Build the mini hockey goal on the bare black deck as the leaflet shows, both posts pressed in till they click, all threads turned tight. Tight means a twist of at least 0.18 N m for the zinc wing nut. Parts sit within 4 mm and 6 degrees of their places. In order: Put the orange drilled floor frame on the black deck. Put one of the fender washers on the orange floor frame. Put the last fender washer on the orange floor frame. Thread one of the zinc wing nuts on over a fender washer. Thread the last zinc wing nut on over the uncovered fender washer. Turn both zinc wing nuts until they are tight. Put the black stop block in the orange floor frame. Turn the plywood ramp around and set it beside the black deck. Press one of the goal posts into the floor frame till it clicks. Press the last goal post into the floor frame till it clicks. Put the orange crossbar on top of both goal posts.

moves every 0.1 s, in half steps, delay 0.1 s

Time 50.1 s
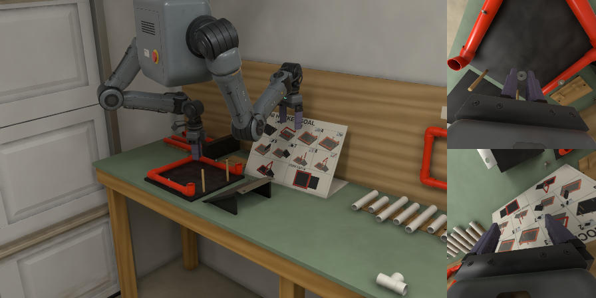C521 R562653706500600500455500589094e515628634 L463692725500600500527500596022e383615710

hold
B499500501
B490498511
B476494528
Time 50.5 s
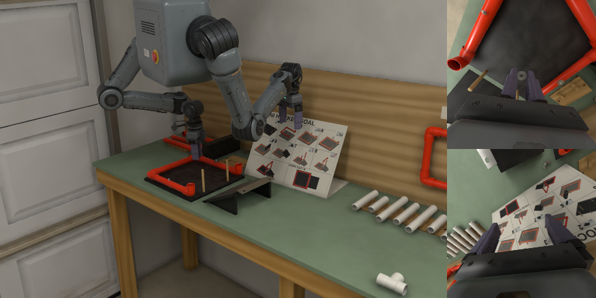C521 R561653706500600500454500589094e515628635 L463692725500600500527500596022e382615709

L494502495 B462490544
B456488551
B458488549
B468491538
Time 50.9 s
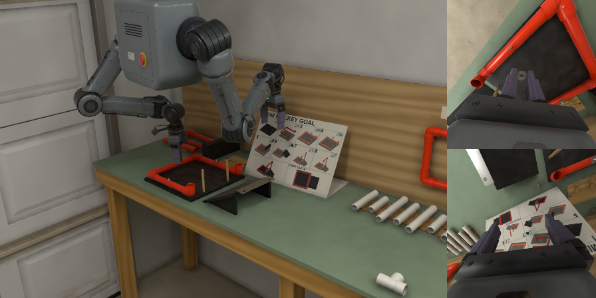C521 R541653708500600500443500582094e507628632 L441692713500600500514500599022e366615690

B483496520
hold
hold
hold
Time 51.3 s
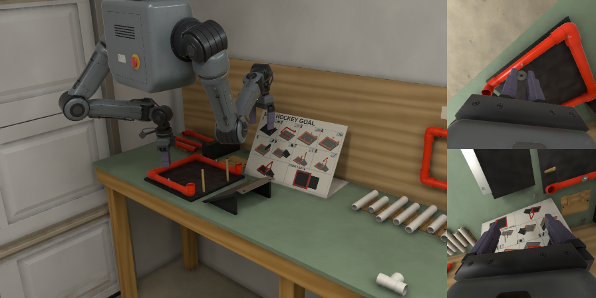C521 R533653708500600500438500579094e501628629 L433692708500600500508500600022e356615678

hold
hold
hold
hold
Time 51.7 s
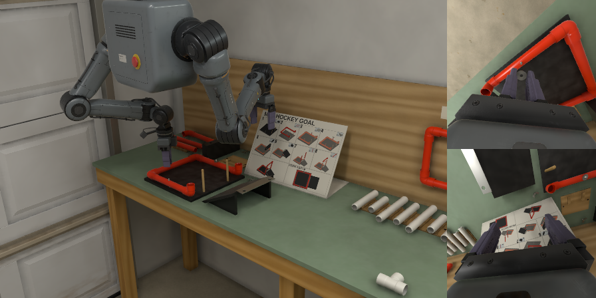C521 R534653708500600500439500579094e502628629 L434692708500600500508500600022e357615678

L500510500
L498520499
L500524500
L500522500
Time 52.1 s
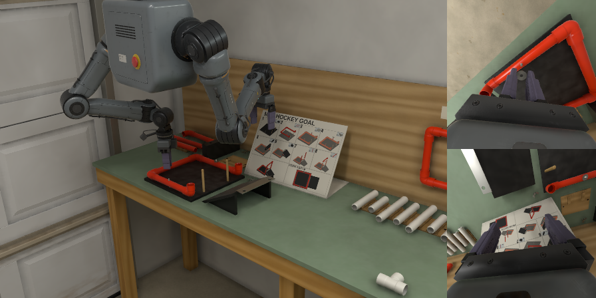C521 R533653708500600500438500579094e502628629 L433695708500600500508500600022e355615683

L500514500
hold
hold
hold
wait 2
